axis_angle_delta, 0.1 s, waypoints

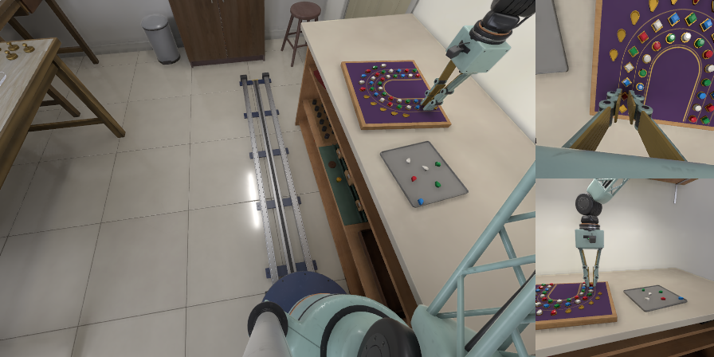R 900 19 49, 0 0 -100, 85 53 0, 15. Base. Camera 36 242 625, 41 23 -88, 50 -87 0

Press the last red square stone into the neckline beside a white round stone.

position: 0.0 0.0 -0.4; rotation: 0.23 0.95 0.20 0.2; gripper: 0.0
base: 0.0 0.0 0.0
